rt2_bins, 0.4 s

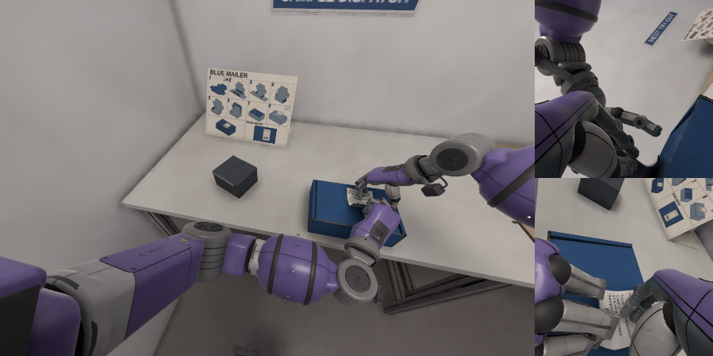R 484 -218 961, -11 -16 -98, 62 76 -20, 62, tips 15 7 125, 20 83 125, 4 86 126, -12 87 122. L 450 -199 977, 86 -6 -51, -40 54 -74, 0, tips 16 -40 124, 25 -52 126, 7 -52 127, -10 -44 55. Base. Head 12 47. Camera 131 17 1381, 67 14 -73, 21 -98 0

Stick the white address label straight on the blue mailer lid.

0 128 128 128 128 128 128 82 128 128 128 128 129 128 128 128 128 128 128 128 128 128 128 128 127 128 203 127 138 128 126 123 127 127 121 128 128 131 135 128 128 128 128 128
